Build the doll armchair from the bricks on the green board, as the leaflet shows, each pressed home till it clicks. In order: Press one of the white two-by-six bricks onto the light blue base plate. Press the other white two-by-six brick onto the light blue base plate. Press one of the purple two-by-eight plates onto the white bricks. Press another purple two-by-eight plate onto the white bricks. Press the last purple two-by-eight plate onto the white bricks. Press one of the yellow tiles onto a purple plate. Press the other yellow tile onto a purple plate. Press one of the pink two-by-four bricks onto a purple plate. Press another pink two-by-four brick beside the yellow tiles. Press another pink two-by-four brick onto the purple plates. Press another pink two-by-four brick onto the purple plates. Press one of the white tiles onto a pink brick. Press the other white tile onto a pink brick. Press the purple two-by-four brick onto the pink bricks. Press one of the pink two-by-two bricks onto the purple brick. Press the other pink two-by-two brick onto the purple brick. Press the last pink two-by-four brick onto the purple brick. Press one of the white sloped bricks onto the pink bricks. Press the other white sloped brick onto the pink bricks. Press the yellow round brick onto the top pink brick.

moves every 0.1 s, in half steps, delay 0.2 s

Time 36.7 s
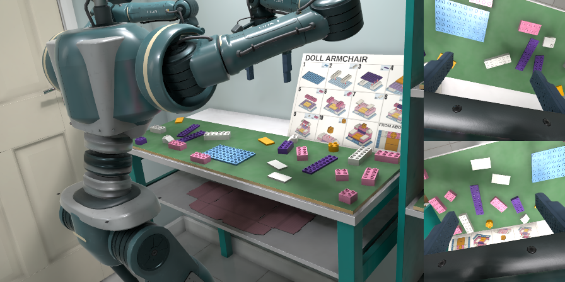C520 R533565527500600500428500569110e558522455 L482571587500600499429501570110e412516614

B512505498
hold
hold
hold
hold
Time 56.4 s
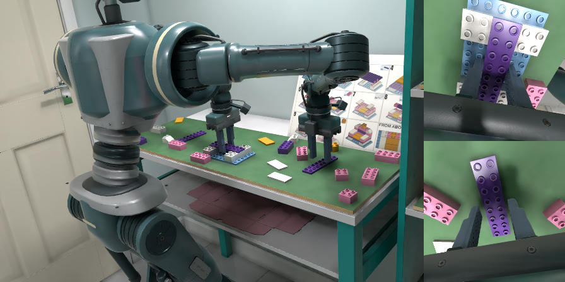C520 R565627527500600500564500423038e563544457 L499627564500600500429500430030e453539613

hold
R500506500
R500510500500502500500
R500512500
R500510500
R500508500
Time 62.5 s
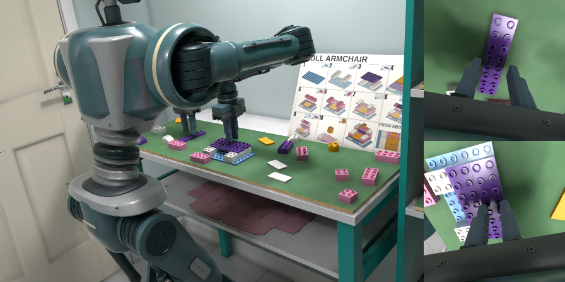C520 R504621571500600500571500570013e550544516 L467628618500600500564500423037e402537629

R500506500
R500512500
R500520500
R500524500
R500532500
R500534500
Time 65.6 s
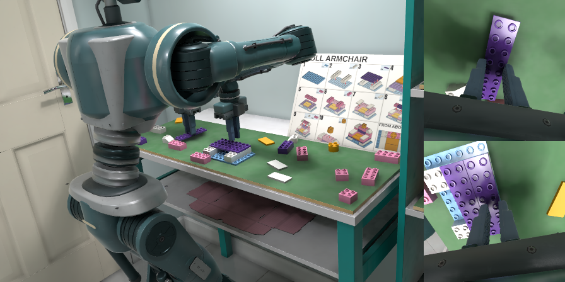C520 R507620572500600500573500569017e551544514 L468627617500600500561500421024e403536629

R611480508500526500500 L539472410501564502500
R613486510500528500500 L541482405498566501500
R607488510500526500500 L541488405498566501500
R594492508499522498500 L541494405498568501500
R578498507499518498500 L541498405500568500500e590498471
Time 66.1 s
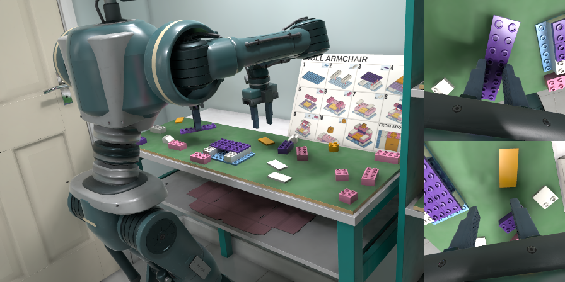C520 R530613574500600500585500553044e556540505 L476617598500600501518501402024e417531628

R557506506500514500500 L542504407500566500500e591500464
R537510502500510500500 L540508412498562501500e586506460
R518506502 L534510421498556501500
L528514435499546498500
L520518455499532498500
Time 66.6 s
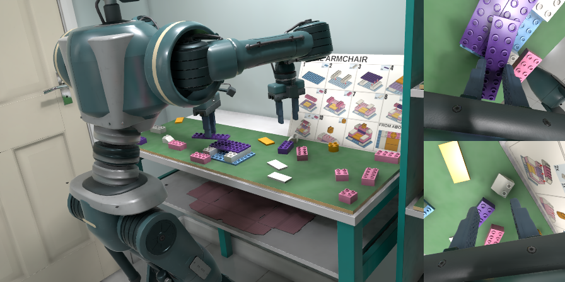C520 R551612576499600500593501537044e557541503 L487617572499600501456500410024e442531620

R500500500 L511518471500520500500
L506510487500510500500
hold
hold
hold
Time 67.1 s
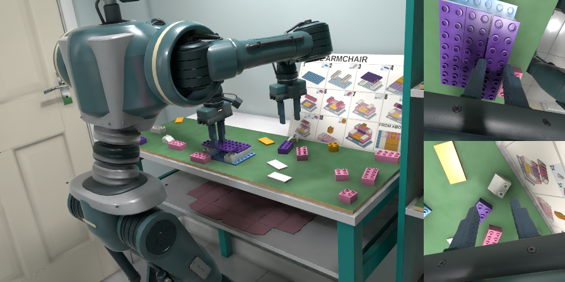C520 R553613576500600500593500536044e557541503 L493621558500600501429500430024e452534613

L498510501
L498516501
L498516501
L501510502
hold
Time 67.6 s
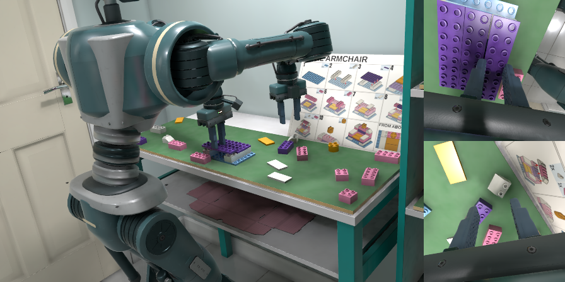C520 R553613576500600500593500536044e557541503 L493622558500600500429500430024e452536613

L503502501
L501504502
L501506502
L500508500
L500512500
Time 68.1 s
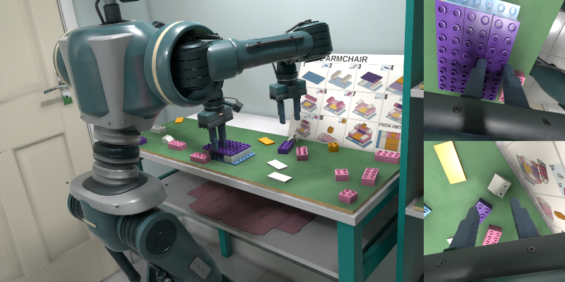C520 R553613576500600500593500536044e557541503 L493624559500600500429500430024e452537613

hold
hold
L500506500
L500502500500500500510
L500500500500500500506
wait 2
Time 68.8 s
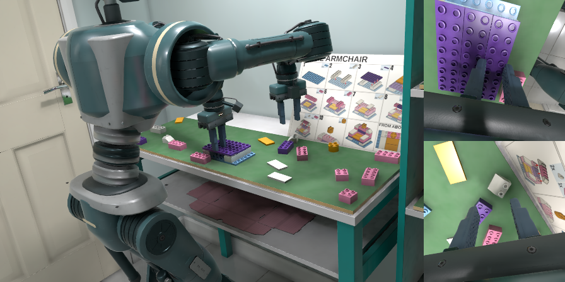C520 R553613576500600500593500536044e557541503 L493624559500600500429500430029e452537613

hold
L500494500
L497490499500500500483
L497492499
hold
hold
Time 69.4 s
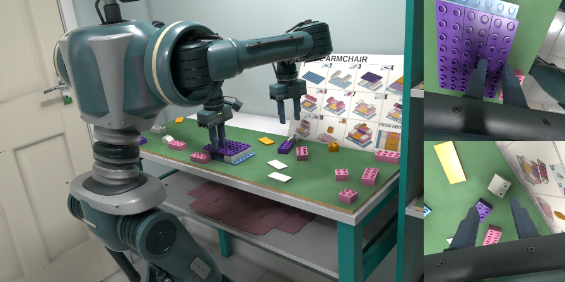C520 R553613576500600500593500536044e557541503 L493623558500600500429500430017e452536613

hold
L500506500
L500512500
L500520500
L500526500
L500534500
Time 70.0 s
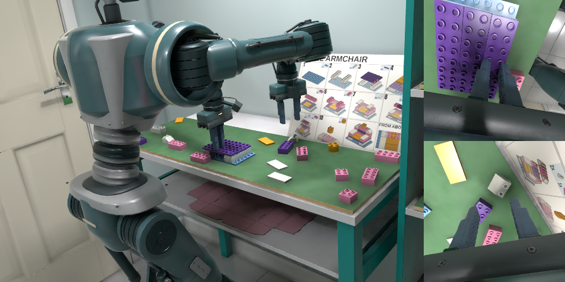C520 R553613576500600500593500536044e557541503 L493624558500600500429500430013e452536613

L500534500
L500536500
R503502501500500500500 L500534500
L500518500
L500502500
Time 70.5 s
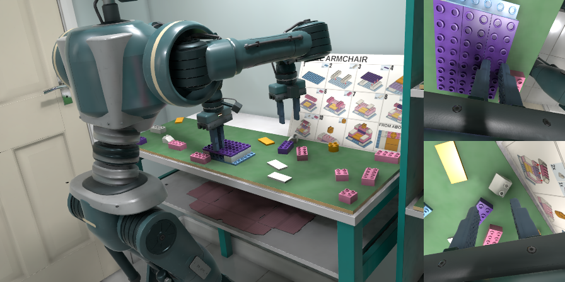C520 R552613576500600500593500536044e557541503 L493624558501600500429501430013e452537613

L500500500
hold
L500500500
hold
L501498502
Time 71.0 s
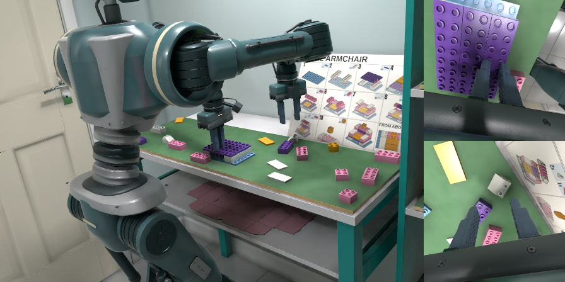C520 R553613576500600500593500536044e557541503 L493624559500600500429500430013e452537613

L496488512500498500500
R496504501 L490478527500494500540
R482512508 L482478553500490500540e455476528
R465522516 L474484577500488500540e436476537
R447534525 L467490596498484501540
R437542532 L463492608500482500540
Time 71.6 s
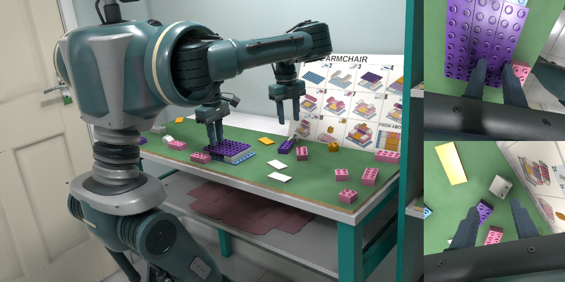C520 R551614577500600500593500536044e557542504 L491621565500600500432500427027e447534617

R438546530 L461496613500480500500
R447542525 L460498611501480502500
R463534517 L462500610501480502500
R477526512 L464500610500482500500e422496512
R489516506 L463502612500482500500e430500507
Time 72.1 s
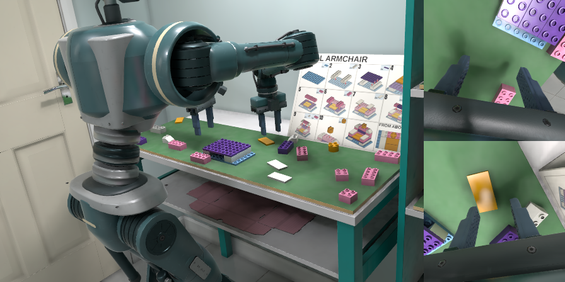C520 R536625584500600500593500536044e551548514 L481619594500600500445500416072e422531627

L462502610501480502500e440504504
L460504611503480501500e448504501
L462506610502480499500
L463508612500480500500
L463510612500482500500
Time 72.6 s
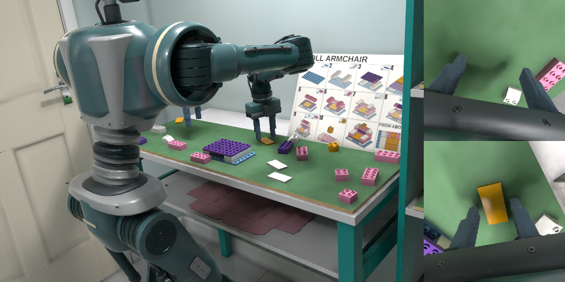C520 R533628585500600500593500536044e549550516 L471619624500600500461500408076e403532629

L462510610500482500500
L462512610502480499500
L463516608503480501500
L466518603503482501500
L473520588500486500500
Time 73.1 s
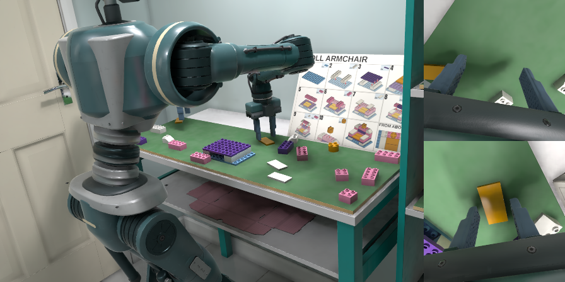C520 R533628585500600500593500536044e549550516 L460622654500600499479499402076e396536629

L476522572500488500500
L485522548502492499500
L491522529502496499500
L498514513
hold
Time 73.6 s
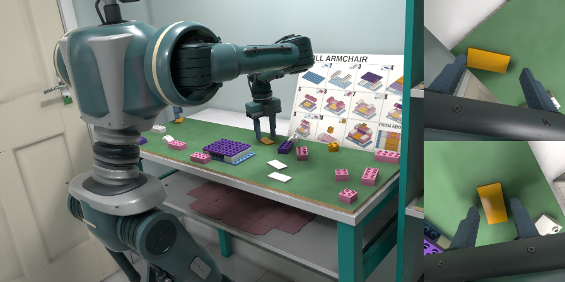C520 R533628585500600500593500536044e549550516 L453627676500600499492499400076e402543630

hold
L500500500
hold
R498506501
R498510501
R499512498
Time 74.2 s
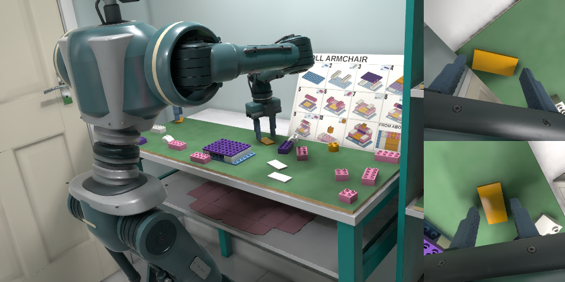C520 R533628585500600500593500536044e549550516 L453629678500600500492500400076e403544630

R500510500
R500508500
R500506500500500500460
R500504500500500500460
R500502500500500500462
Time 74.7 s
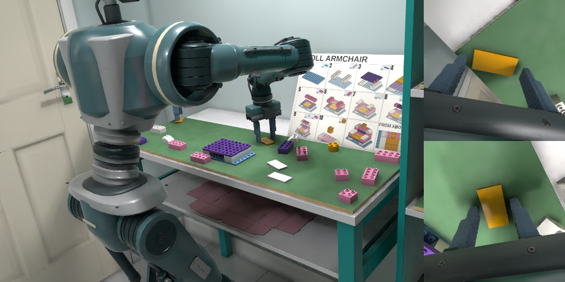C520 R533631585500600500593500536044e549551516 L453629678500600500492500400076e403544630

hold
R497496499
R492480496500498500500e504482499
R483462493500492500500e508470493
R460452482500482500500e510466492
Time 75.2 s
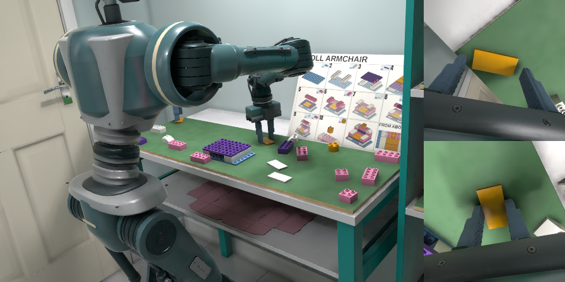C520 R533631585500600500593500536030e549552516 L453629678500600500492500400076e403544630

R436450469500474500500 Le504492501
R419456460500468500500
R414468458499464503500
R421486462499466503500
R432498468498472501500
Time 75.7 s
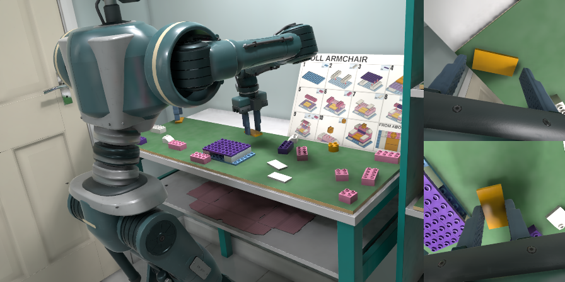C520 R520619579501600501585499553030e551542514 L453629678500600500492500400076e404543630

R452512478500482500500
R475518488500490500500
R490514495
R496506499
R500502500
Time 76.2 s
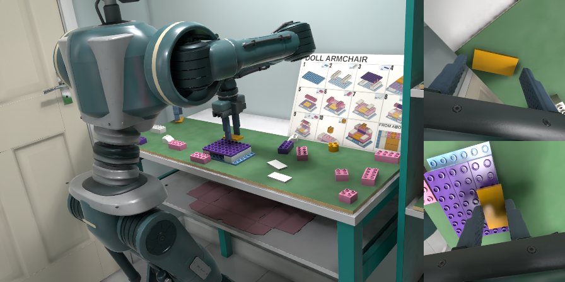C520 R504620571500600500571499570030e550542516 L453629678500600500492500400076e404543630

hold
hold
hold
R500504500
R500508500
R500508500
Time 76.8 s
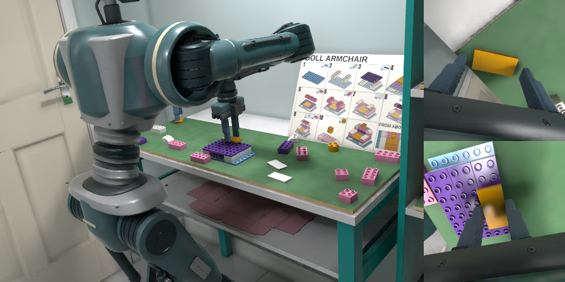C520 R504620571500600500571500570030e550543516 L453629678500600500492500400076e404543630

R500508500
R500508500
R500508500
R500508500
R500510500
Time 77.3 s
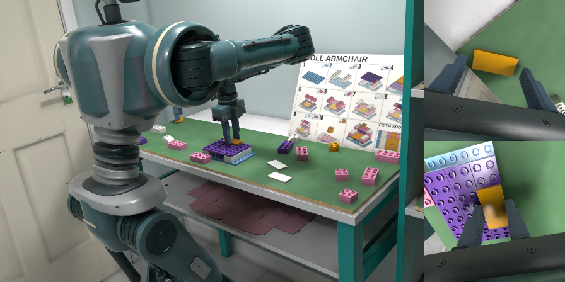C520 R504623571500600500571500570030e549544516 L453629678500600500492500400076e404543630

L500502500
hold
R500510500
hold
hold
R500506500
R500502500501500502510
R500500500501500502506
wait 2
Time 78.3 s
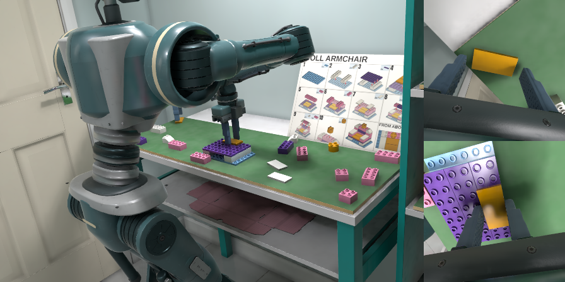C520 R504623571500600500571500570036e550544516 L453629678500600500492500400076e404543630

hold
R500494500
R500488500500500500476
R500490500
R500496500
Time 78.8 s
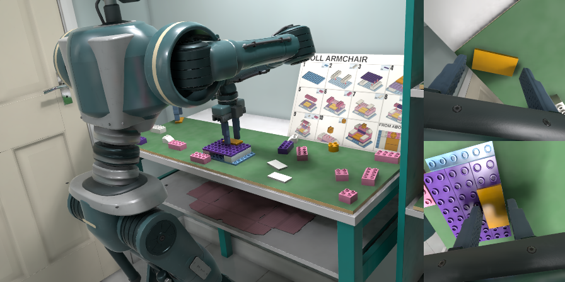C520 R504622571500600500571500570032e550544516 L453629678500600500492500400076e404543630

hold
hold
R500506500
R500512500
R500520500
R500524500
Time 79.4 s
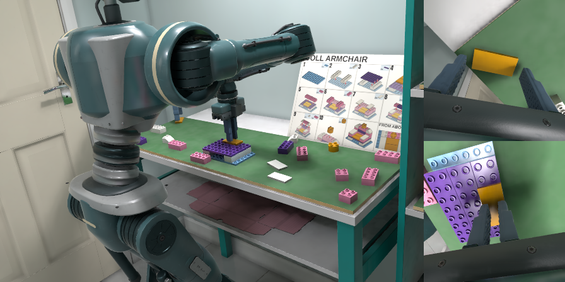C520 R504621571500600501571500570012e550543516 L453629678500600500492500400076e404543630

R500532500
R500534500498500501500
R499534498
R499532498
R500516500
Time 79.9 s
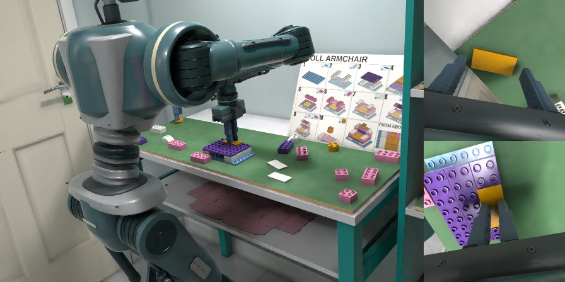C520 R504623571500600501571499570012e550544516 L452629677500600500492500400076e404543630

R500502500
R500498500
hold
hold
hold
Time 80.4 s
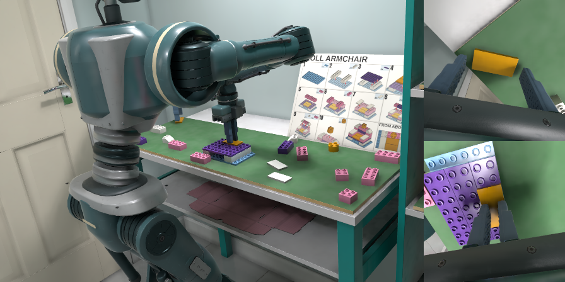C520 R504623571500600500571500570012e550544516 L453630678500600500492500400076e404543630

L500506500
L500512500
L500514500
L500512500
L500510500
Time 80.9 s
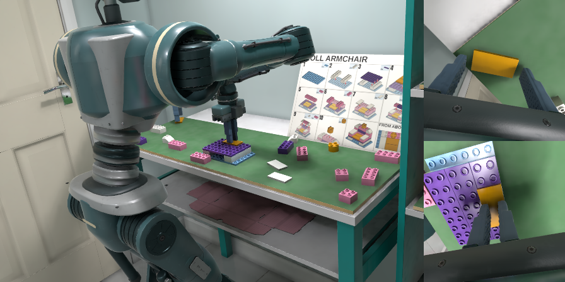C520 R504622571500600500571500570012e550544516 L453631678500600500492500400076e404544630

L500508500500498500460
L500506500500498500460
L500502500500500500460
L500500500500500500460
L500500500500500500490
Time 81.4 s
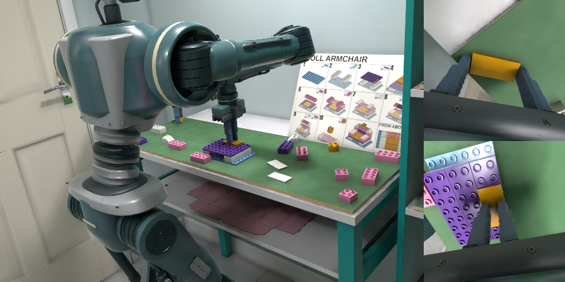C520 R504622571500600500571500570012e550544516 L453633678500600500493500400063e405545629

L500500500500500500490
R502498499 L502496499500500500490
R509484495500504500500 L503482490500498500500
R521472488500512500532 L509466476500496500500
R545470478500526500500 L520460449500490500500
R569476468500538500500 L533462419500482500500
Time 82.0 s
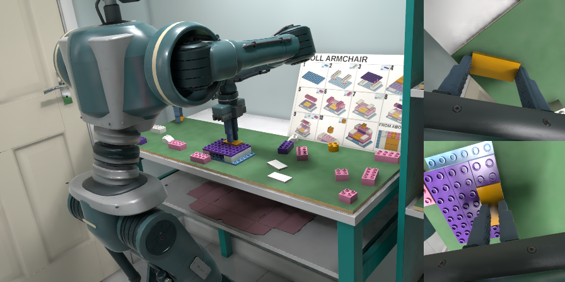C520 R505621571500600500572500570012e550543515 L453631677500600500493500400063e404544630

R587486457500546500500 L541470399500478500500
R596492452500550500500 L546476387500476500500
R599498451500552500500e529488418 L549482384498474501500
R599504451500554500500 L549484384498474501500
R599512451499554498500 L548488382498474501500
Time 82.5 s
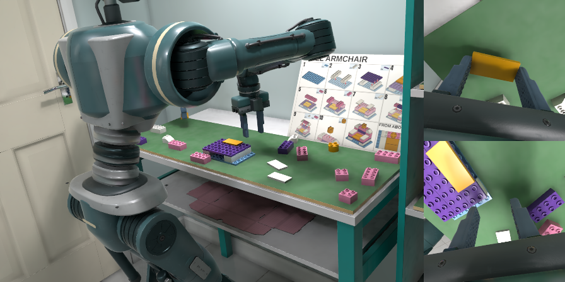C520 R524616562500600500592500540044e559540498 L462622655500600501509501400062e398536629

R594518453497550499500 L546490383500474500500e542480498
R581522459498542501500 L547494384500474500500e552478497
R565526467500534500500 L549494384499474498500
R542528479499522498500 L551496383497474499500
R524528490499512498500 L548498382498474501500
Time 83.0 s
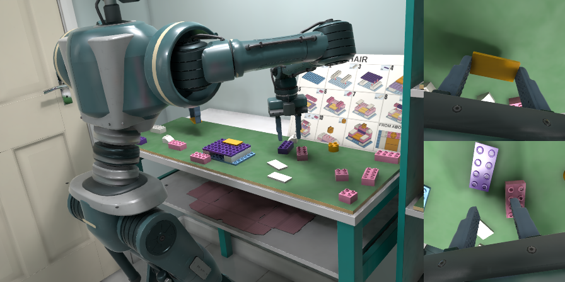C520 R549619549499600500600501494044e563540479 L475619623500600501533501406062e408530629

R509516497 L546500383500474500500
R503506497 L547500384499474498500e590496473
R500500500 L549502384499474498500e596496465
L546504389500474500500
L540508402500478500500
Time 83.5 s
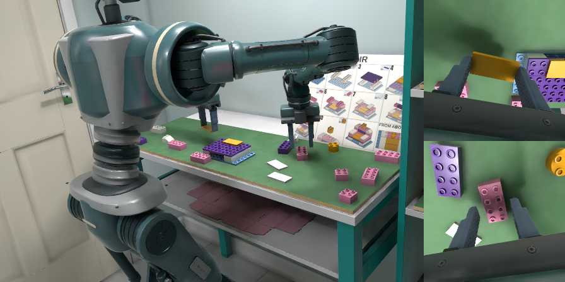C520 R556624546500600500598500483044e564543476 L488618591500600500554500416062e430529625

L533510419499482498500
L526512440499486498500
L517512463497492499500
L509508482498496501500
L502502495500498500500
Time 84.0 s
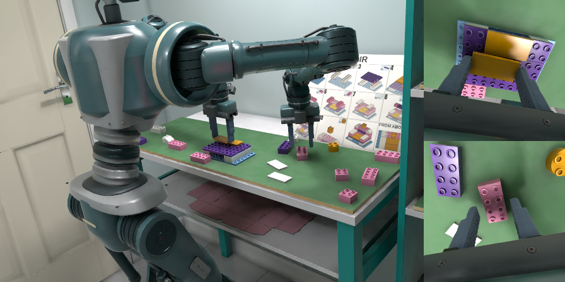C520 R556624546500600500598500483044e564543477 L497620568500600500568500427063e451532614

L500500500
hold
hold
L498504501
L498508501
L498510501
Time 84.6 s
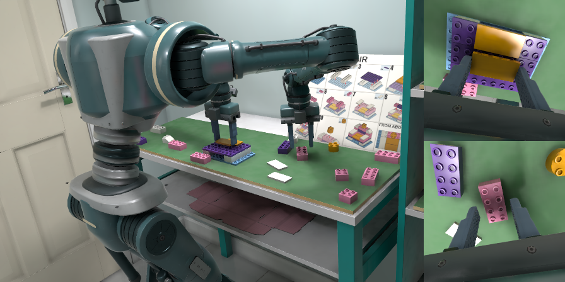C520 R556624546500600500599500483044e564543477 L499621564500600500571500429063e452533613

L500508500
L503506501
hold
L501504502
L500506500
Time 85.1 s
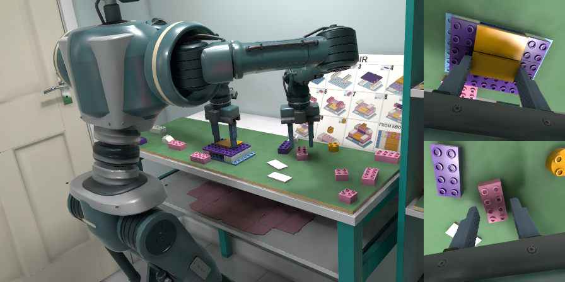C520 R556624546500600500599500483044e564543477 L499624564500600500571500429063e453534613

L500508500
L500510500
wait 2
L500506500
L500502500500500500510
R500500500 L500502500500500500506
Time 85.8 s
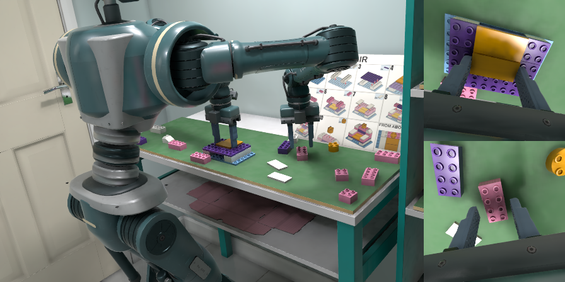C520 R556624546500600500599500483044e564543477 L499624564500600500571500429063e453534613

L500498500
L498492501
L498486501
L500490500
hold
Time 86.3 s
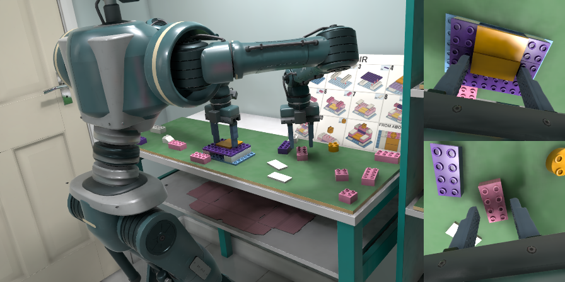C520 R556624546500600500599500483044e564543476 L499623564500600500571500429069e452534613

hold
L500500500500500500479
hold
hold
hold
L500502500
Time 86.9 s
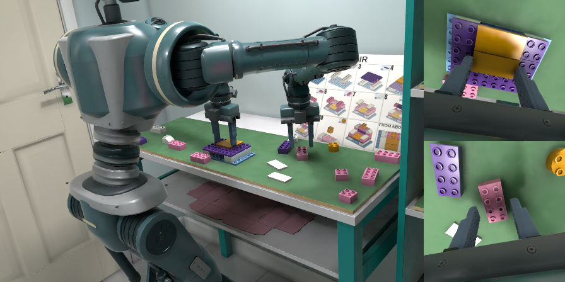C520 R556624546500600500599500483044e564543476 L499622564500600500571500429060e452533613

L500506500
L500512500
L500518500
L500526500
L500534500
